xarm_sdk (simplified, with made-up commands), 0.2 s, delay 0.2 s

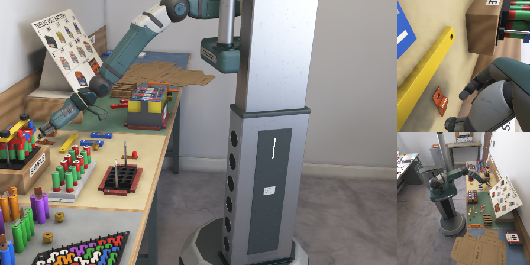R -42 776 855, 44 60 -66, -81 59 0, 20, tips 15 22 124, 15 71 125, 6 43 74. Base. Camera -1500 742 1431, 88 -30 -37, -31 -95 4
arm.set_servo_cartesian([-41.7, 776.4, 854.9, -179.6, 48.5, -125.6])
arm.set_gripper_position(177)
arm.move_thumb(15.3, 22.3, 124.1)
arm.move_index(15.5, 71.4, 125.1)
arm.move_middle(6.2, 43.3, 74.3)
base.move(0.0, 0.0, 0.0)

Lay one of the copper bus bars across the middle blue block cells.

arm.set_servo_cartesian([-42.3, 775.6, 848.9, -179.7, 48.4, -125.6])
arm.set_gripper_position(178)
arm.move_thumb(15.5, 22.7, 124.1)
arm.move_index(15.6, 71.5, 124.8)
arm.move_middle(6.2, 43.3, 74.4)
